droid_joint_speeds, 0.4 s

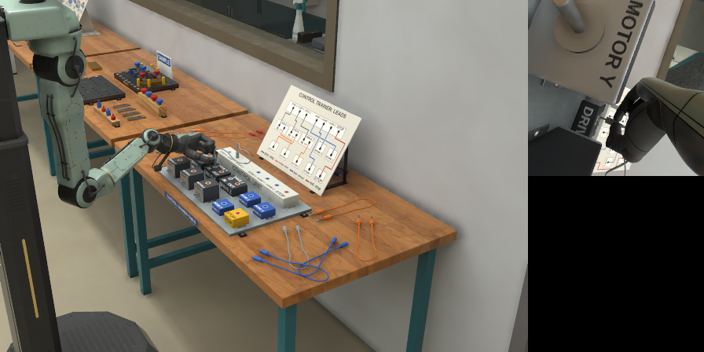R joints -27 -4 109 -48 -44 -28, 623 96 79, 66 -66 -36, 71 71 1, 0, tips 23 43 129, 25 66 131, 8 55 75, -14 52 67. Torso joints 575. Base. Camera -372 -1848 1078, 47 76 -44, 85 -52 1

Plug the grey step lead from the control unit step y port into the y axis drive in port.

[0.00, 0.00, -0.06, -0.05, 0.04, 0.07, 0.99, 0.000, 0.000, 0.000, 0.002, -0.005, -0.002, 0.000, 0.000, 0.000, 0.000, 0.000, 0.000, 0.000, 0.000, 0.000, 0.000]
